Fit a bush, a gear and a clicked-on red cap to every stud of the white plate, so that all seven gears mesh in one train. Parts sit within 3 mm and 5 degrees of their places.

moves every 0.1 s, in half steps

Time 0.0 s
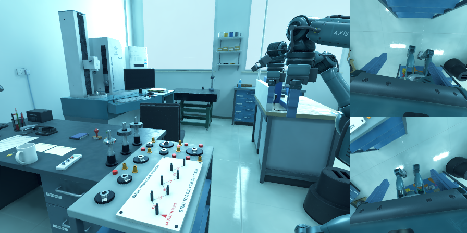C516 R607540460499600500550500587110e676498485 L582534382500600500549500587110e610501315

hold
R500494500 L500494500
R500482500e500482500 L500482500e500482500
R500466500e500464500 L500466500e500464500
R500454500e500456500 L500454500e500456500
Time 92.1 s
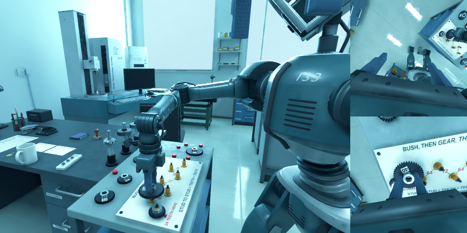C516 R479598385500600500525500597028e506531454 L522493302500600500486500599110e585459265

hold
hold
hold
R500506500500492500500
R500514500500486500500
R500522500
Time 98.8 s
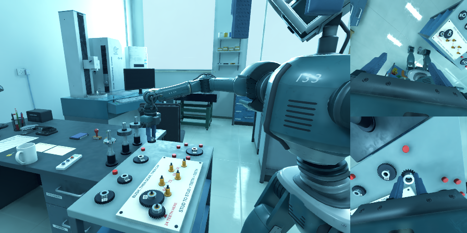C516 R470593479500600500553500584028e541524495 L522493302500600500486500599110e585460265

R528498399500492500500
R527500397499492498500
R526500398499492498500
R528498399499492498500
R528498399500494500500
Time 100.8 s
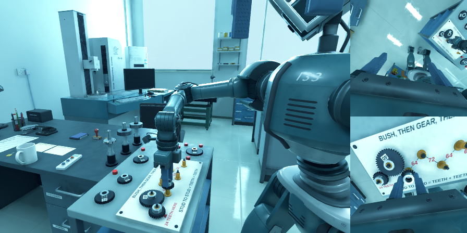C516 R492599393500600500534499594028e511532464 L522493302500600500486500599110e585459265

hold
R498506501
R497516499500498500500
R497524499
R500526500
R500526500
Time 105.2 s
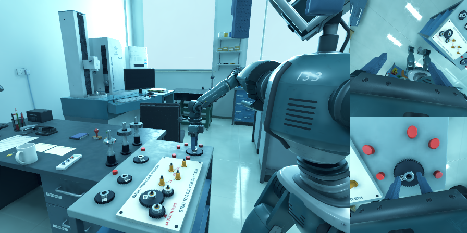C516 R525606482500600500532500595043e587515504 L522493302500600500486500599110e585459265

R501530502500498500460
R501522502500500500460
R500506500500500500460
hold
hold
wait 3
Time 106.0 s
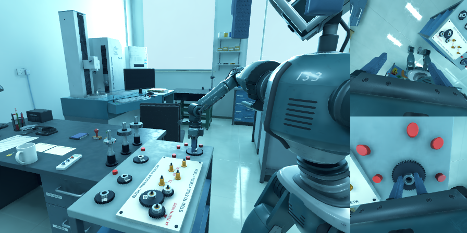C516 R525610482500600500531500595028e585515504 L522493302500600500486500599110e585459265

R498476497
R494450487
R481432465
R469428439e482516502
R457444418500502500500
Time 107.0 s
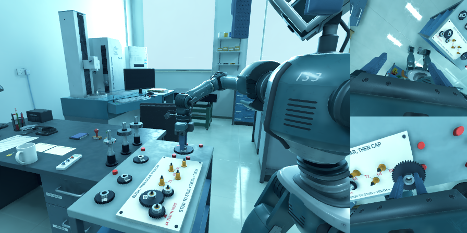C516 R507593448500600501534499594028e557522501 L522493302500600500486500599110e585459265

R451498403
R451496403e396514449
R450496404500502500500e399510440
R450498404500504500500e405512431
R451502403e415512427
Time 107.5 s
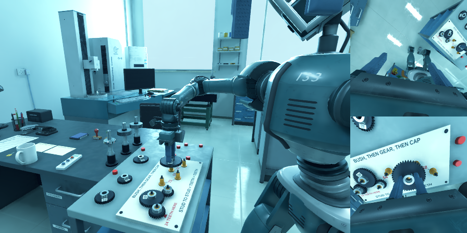C516 R493593422501600501537499593028e528526486 L522493302500600500486500599110e585459265

R455506412498502501500
R470516441
R485524471
R496520493
R500510500
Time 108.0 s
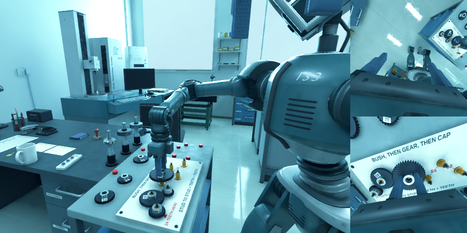C516 R486598408500600500537500593028e517530474 L522493302500600500486500599110e585459265

hold
hold
hold
R501504502
R499514503
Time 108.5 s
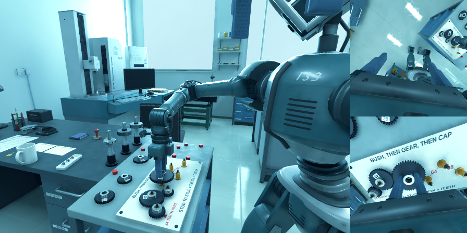C516 R486600408500600500537500593028e517531474 L522493302500600500486500599110e585459265

R498522501
R500524500
R500524500
R500520500
hold
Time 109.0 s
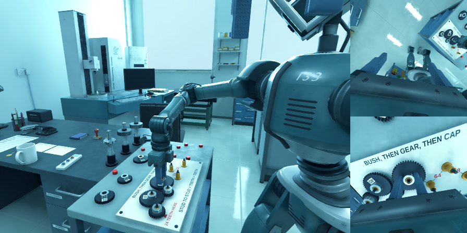C516 R486606408500600500537500593028e517534474 L522493302500600500486500599110e585459265

hold
hold
R500498500
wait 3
R500500500500500500510
R500500500500500500508
hold
hold
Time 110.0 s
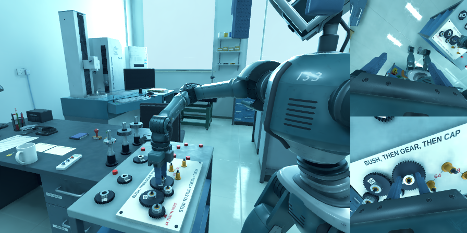C516 R486606408500600500537500593036e517534474 L522493302500600500486500599110e585459265

R497494502
R486478505
R466468511500498500507
R436468519500496500500
R411478526500496500500
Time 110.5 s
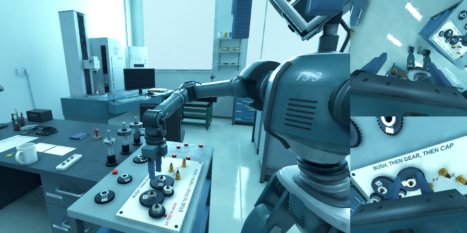C516 R478601411500600500536500593043e516531473 L522493302500600500486500599110e585459265

R401490528500494500500
R400500527500494500500
R403510527501494502500
R416518525
R445528515
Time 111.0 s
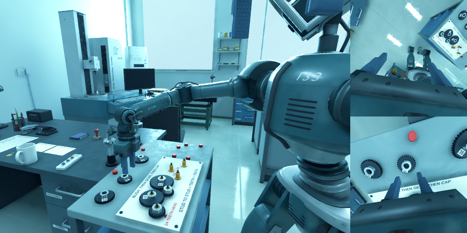C516 R452601418501600500532500595043e510532463 L522493302500600500486500599110e585459265

R473528506
R492520503
R498510501
R500504500
hold
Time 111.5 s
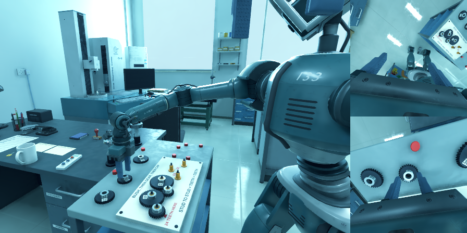C516 R449606419500600500532500595043e509534460 L522493302500600500486500599110e585459265

hold
R498516501
R498530501500500500460
R499522498500498500460
R499506498500498500463
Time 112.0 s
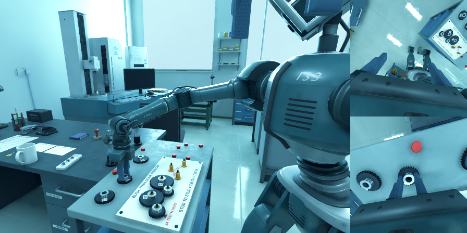C516 R448610419500600500531500595028e509536459 L522493302500600500486500599110e585459265

hold
hold
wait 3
R503478501
R510456501
R533438499
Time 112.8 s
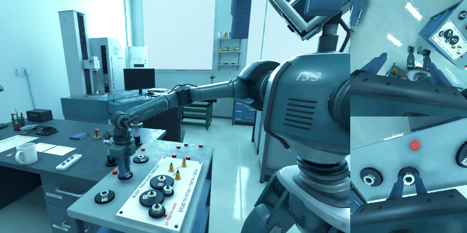C516 R450604419500600500531500595028e509534461 L522493302500600500486500599110e585459265

R559432499
R578444498499498498500
R593462498499496498500
R600482498500496500500e539486554
R604492497500496500500e536486546
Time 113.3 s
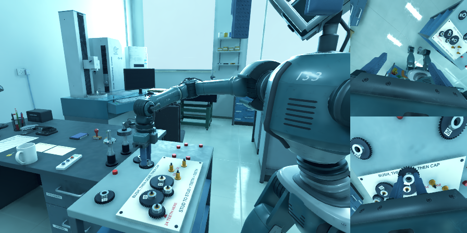C516 R474593419499600500528500596028e518528476 L522493302500600500486500599110e585459265

R604498497499496498500
R603502496499496498500
R601504497501496497500
R593508498501496497500
R559518499
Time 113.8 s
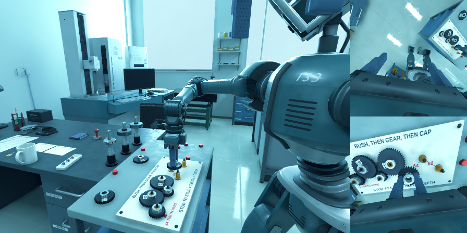C516 R500594418500600500525500597028e527527485 L522493302500600500486500599110e585460265

R528528498
R509522499
R502510499
R500504500
hold
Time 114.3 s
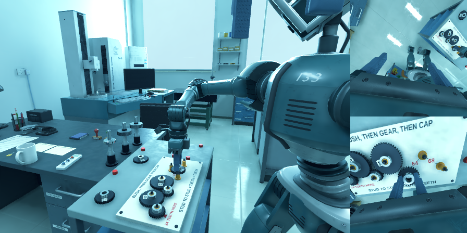C516 R502599417500600500525500597028e528529486 L522493302500600500486500599110e585460265

hold
hold
R499506498500496500500
R497516499500494500500
R500524500
R500526500
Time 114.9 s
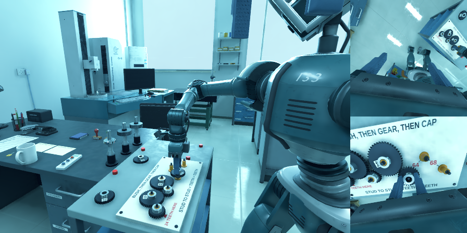C516 R501602417500600500522500598028e528531485 L522493302500600500486500599110e585460265

R500524500
R500520500
hold
R500504500
hold
hold
R500500500
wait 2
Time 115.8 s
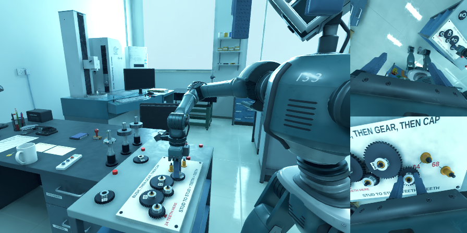C516 R501606417500600500522500598028e528532485 L522493302500600500486500599110e585460265

hold
R500500500500500500510
R500500500500500500508
hold
hold
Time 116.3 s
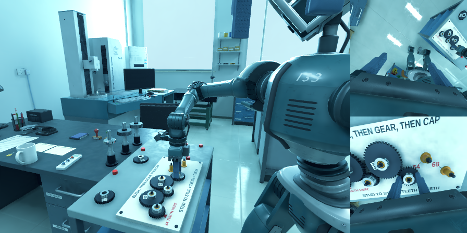C516 R501606417500600500522500598036e528532485 L522493302500600500486500599110e585460265

R498492501
R497472502
R486458514500500500507
R459460540500502500500
R436474562500504500500
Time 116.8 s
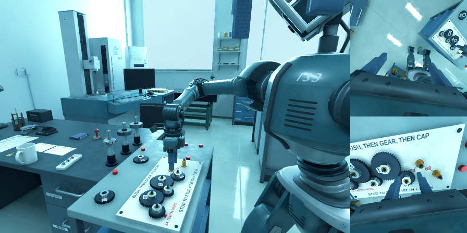C516 R495598423500600500523500597043e530529487 L522493302500600500486500599110e585460265

R427488574500506500500
R422496577
R422500577501504502500
R420502578501506502500
R422504577500506500500
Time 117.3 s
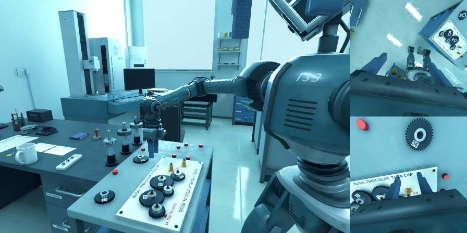C516 R476597443500600500528500596043e532527489 L522493302500600500486500599110e585460265

R423508576500506500500
R424516573
R438526561501504502500e477504480
R459534540501502502500
R479532519
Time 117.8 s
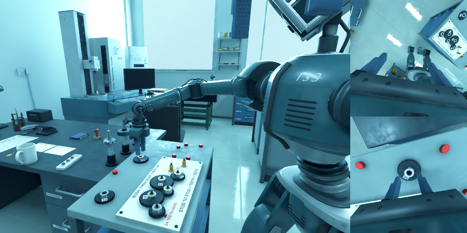C516 R458603461501600500531500595043e527529485 L522493302500600500486500599110e585459265

R494522506
R500512500
hold
hold
hold
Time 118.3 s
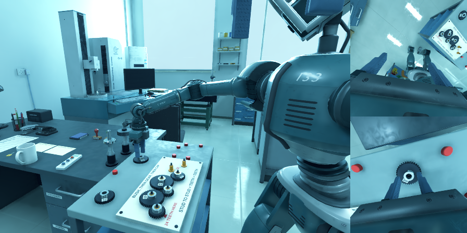C516 R458606461500600500531500595043e526530484 L522493302500600500486500599110e585460265

R500516500
R500530500500500500460
R502524499500500500460
R500508500500500500460
R500500500500500500467
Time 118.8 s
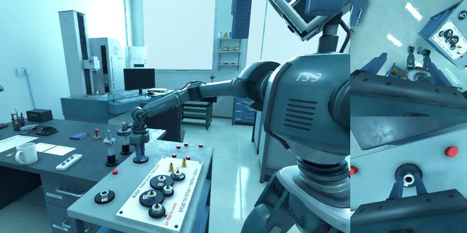C516 R458610461500600500531500595029e525532483 L522493302500600500486500599110e585459265

hold
hold
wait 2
R503474498
R510448493
R530430477
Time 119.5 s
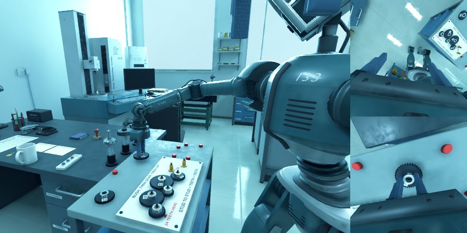C516 R460603460500600500531500595028e527530484 L522493302500600500486500599110e585459265

R554428459500502500500
R570446446500506500500
R581468438500508500500
R588486434499506498500
R587496432499506498500
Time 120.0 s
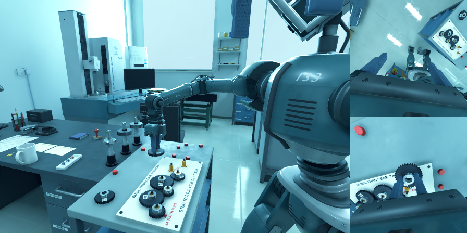C516 R480593444500600500536500593028e536525492 L522493302500600500486500599110e585459265

R585502433499506498500
R581508438499506498500
R554518459
R527528479
R509522492
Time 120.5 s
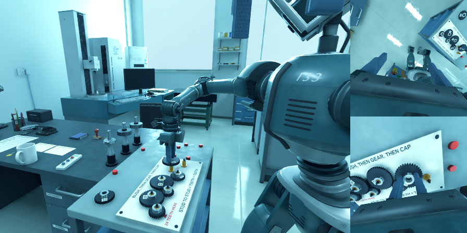C516 R495598432500600500539500592028e537527492 L522493302500600500486500599110e585459265

R503510498500500500500
R500502500
R500500500
hold
hold
R500506500
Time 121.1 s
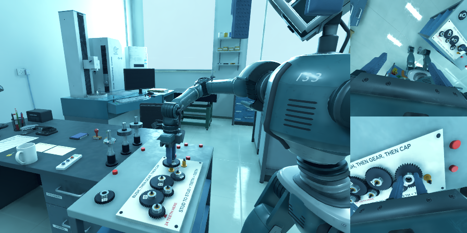C516 R495599432500600500539500592028e537528492 L522493302500600500486500599110e585459265

R498516501e496498498
R498522501
R500524500
R500524500
R500518500
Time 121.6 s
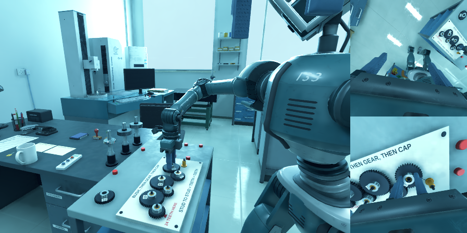C516 R495606432500600500539500592028e536529491 L522493302500600500486500599110e585459265

R500510500
hold
hold
R500498500
hold
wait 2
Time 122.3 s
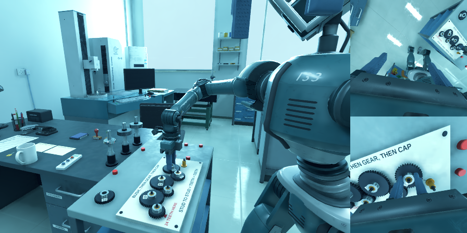C516 R495606432500600500539500592028e535530491 L522493302500600500486500599110e585459265

R500500500500500500510
R500500500500500500508
hold
hold
hold
R500484500
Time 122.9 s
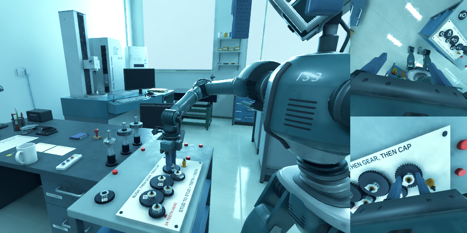C516 R495606432500600500539500592036e535530491 L522493302500600500486500599110e585459265

R497462499500500500507
R473456482
R443464461500498500500
R423480446
R416494441500496500500
